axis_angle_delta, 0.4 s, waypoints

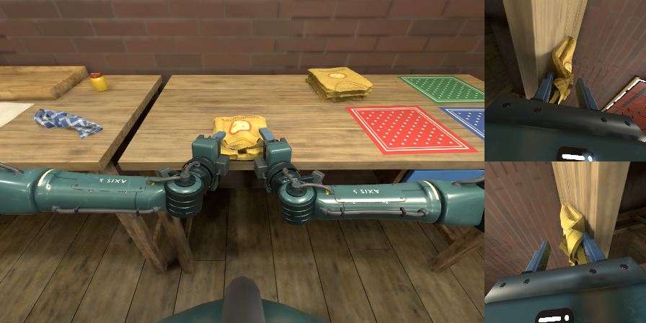R 551 -53 866, 97 20 -13, -12 -3 -99, 60. L 551 55 864, 95 -22 -21, 21 -4 98, 43. Base. Head 0 42. Camera 113 0 1202, 74 0 -67, 0 -100 0

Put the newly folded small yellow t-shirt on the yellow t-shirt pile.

right rotation: 0.60 -0.78 -0.18 0.1
left position: 0.1 0.0 -0.6; rotation: 0.18 0.98 0.00 4.8; gripper: 3.2
head: 0.0 0.2
